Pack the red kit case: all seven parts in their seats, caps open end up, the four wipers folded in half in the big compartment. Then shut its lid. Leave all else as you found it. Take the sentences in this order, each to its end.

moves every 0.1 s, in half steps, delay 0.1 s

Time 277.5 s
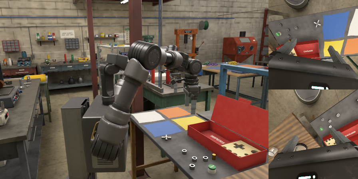C515 R568594498500600500500500600110e511521451 L568598607500600500500500600110e505531612

hold
B500500502
B501500507
B501500515
B502500523
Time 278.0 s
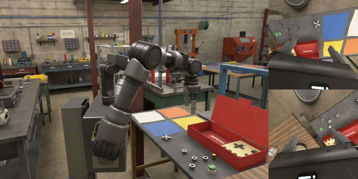C515 R569594499500600500499500600110e511521452 L567597609500600500499500600110e504531612

L498500504 B502500530
B503500537
R499500502 B504500543
B505500549
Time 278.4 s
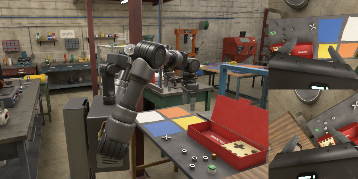C515 R569594510500600500490500599110e516521457 L557598619500600500490500599110e495531616

L498500499 B505500556
R499500502 B505500561
B505500566
L497500501 B506500571
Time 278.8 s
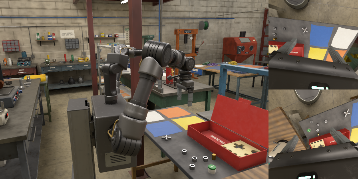C515 R568594530500600500473500596110e523521467 L537598635500600500473500596110e478531621

B507500575
B507501579
L499500502 B507501581
B507501584
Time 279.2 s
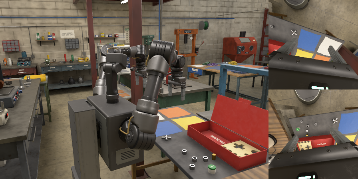C515 R560594555500600500452500588110e531521484 L507598650500600500452500588110e453531624

R497498501 B507501585
B507501586
B507501585
B508501586
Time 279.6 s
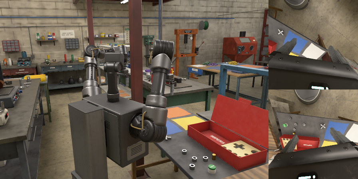C515 R545594580500600500432500573110e535521504 L470598659500600500432500573110e424531620

B507501584
R501500498 B507501583
B507501579
B507501577
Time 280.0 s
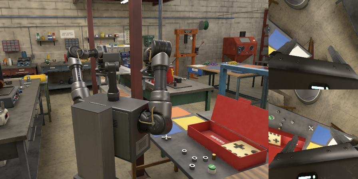C515 R525594600500600500416500554110e534521524 L432598659500600500416500554110e398531609

B506501573
B506501570
B505501565
L503498499 B505501560
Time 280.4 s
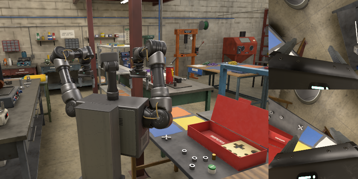C515 R504594613500600500406500535110e529521541 L401598651500600500406500535110e378531594

B504501554
R503500499 B504501547
B503501541
B503500535
